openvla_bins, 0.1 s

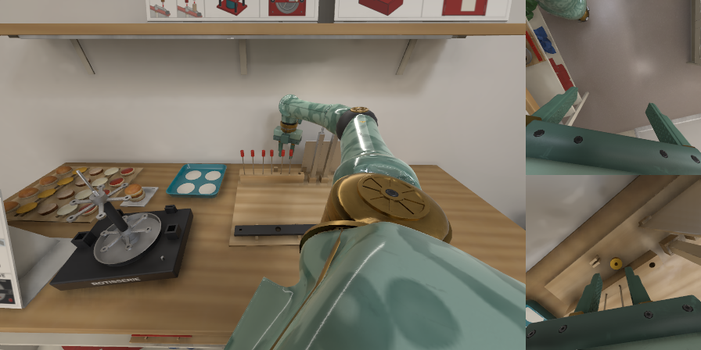R 102 -91 785, -1 79 62, 92 26 -31, 38. L -649 390 -202, 0 79 61, -50 53 -68, 110. Base. Head -59 38. Camera 1430, 0 -79 -61

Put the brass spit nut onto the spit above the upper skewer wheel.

128 131 130 127 129 128 88 128 128 128 128 128 128 255 128 128 128 128 128
